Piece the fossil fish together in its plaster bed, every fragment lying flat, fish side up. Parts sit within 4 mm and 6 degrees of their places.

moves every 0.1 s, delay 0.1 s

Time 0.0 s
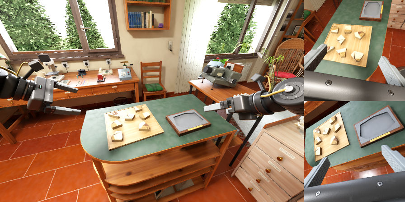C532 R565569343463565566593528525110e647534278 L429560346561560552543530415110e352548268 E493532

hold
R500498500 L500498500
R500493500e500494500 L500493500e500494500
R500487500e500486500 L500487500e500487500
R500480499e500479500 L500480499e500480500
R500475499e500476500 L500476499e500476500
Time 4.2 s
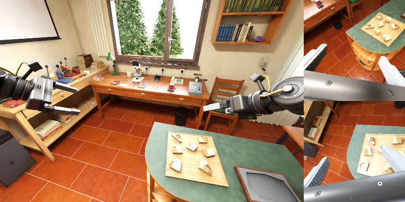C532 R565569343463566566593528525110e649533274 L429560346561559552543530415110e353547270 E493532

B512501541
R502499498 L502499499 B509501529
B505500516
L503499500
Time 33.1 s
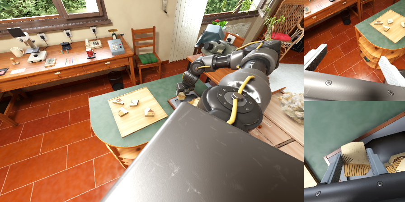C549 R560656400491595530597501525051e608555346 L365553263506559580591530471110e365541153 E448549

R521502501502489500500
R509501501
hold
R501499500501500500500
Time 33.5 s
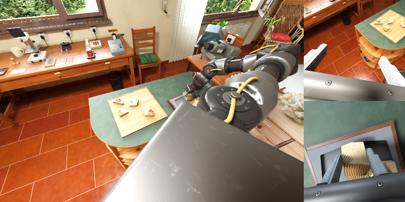C549 R568657401487594531593501537051e611555342 L365553263506560580591530471110e366541153 E448549

Re502503497
R500499499
hold
hold
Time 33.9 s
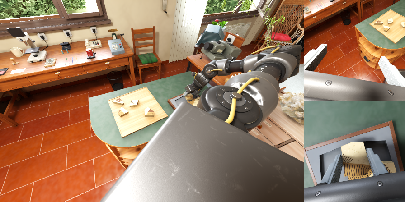C549 R568657401487594532593500537051e612555341 L365553263506560580591530471110e366541153 E448549

R500501500499500500500
R500502500
R500505500
R500507500
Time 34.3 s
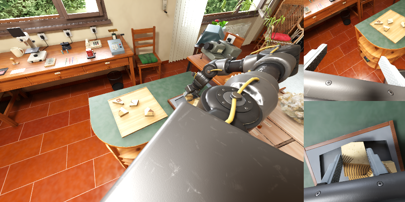C549 R568657401487594531593501537051e611555342 L365553263506560580591530471110e366541153 E448549

R500509500
R500510500
R500510500
R500508499
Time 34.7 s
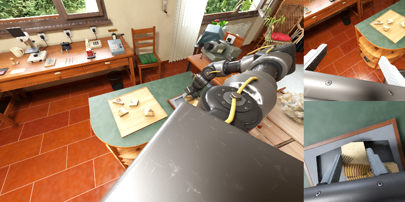C549 R568662401487594531593501537051e609556344 L365553263506560580591530471110e366541153 E448549

R500506499e495497506
R500504499
R500503499
R501502499
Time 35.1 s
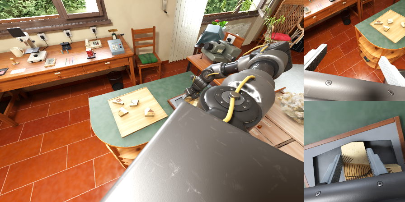C549 R568664401487594531593501537051e608555346 L365553263506560580591530471110e366541153 E448549

hold
hold
hold
R501501499499500500510
R501501499499500500506
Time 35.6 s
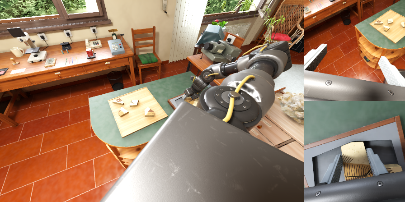C549 R568664401487594531593500538051e608555346 L365553263506560580591530471110e366541153 E448549

hold
R500501500500500500500
R499498500
R500494500
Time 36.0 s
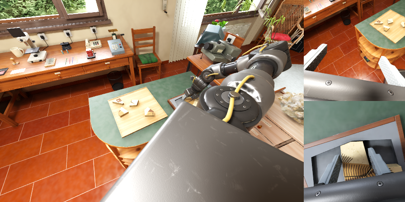C549 R568665401487594531593500538057e607555346 L365553263506560580591530471110e366541153 E448549

R500488500
R499481500
R494476498
R486474495500499499500
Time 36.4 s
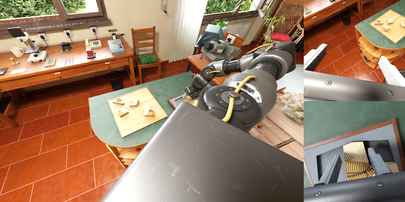C549 R568659401487594531593500538057e609554344 L365553263506560580591530471110e366541153 E448549

R472478492501498498500
R454484487501497497500
R442492484500497496500
R439497483500497496500
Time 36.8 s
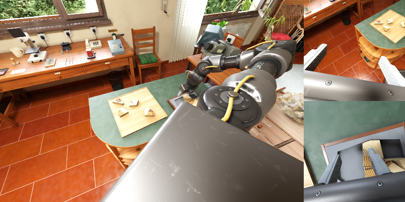C549 R551651396489594531591497541057e605553349 L365553263506559580591530471110e366541154 E448549

R438500482500497497500
R438500481501496498500
R439500481501496498500
R439500482500496498500
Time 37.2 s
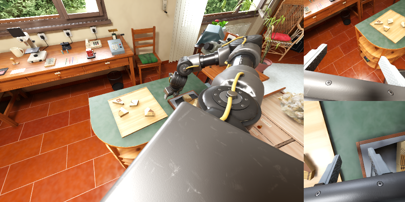C549 R526651388491594532589493545057e587555364 L365553263506560580591530471110e366541153 E448549

R438500482500496498500e433502533
R438500482500496498500
R438499483500496499500
R439500481500496499500
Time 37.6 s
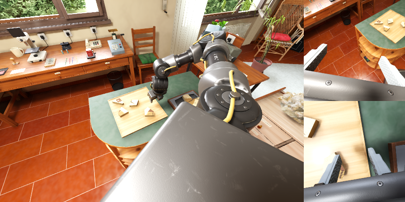C549 R501651381491595531586491550057e559556375 L365553263506560580591530471110e366541153 E448549

R440501481500496499500
R438502481500496500500
R437505481499495502500e438505499
R435508480498495505500e445506495
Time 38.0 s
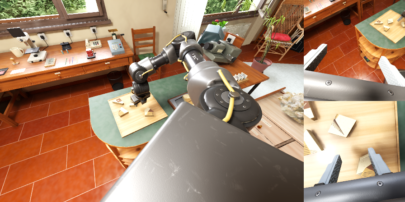C549 R476652374489595531583492555057e531558377 L365553263506560580591530471110e366541153 E448549

R439510482498495506500
R447509484498495506500
R462506488498496505500
R478503493
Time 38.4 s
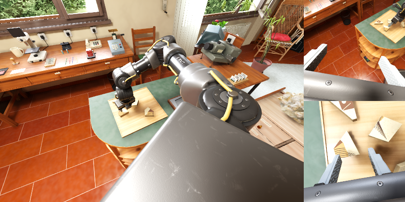C549 R454656367481594527580499560057e516562375 L365554263506560580591530471110e366541153 E448549

R490501497
hold
R499500500
hold
hold
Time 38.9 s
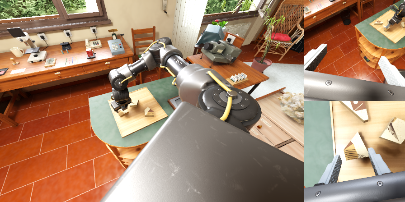C549 R451656367480594526579500561057e513563374 L365553263506560580591530471110e366541153 E448549

R500504501500500501520
R499509503
R498515504500500500500
R496518505
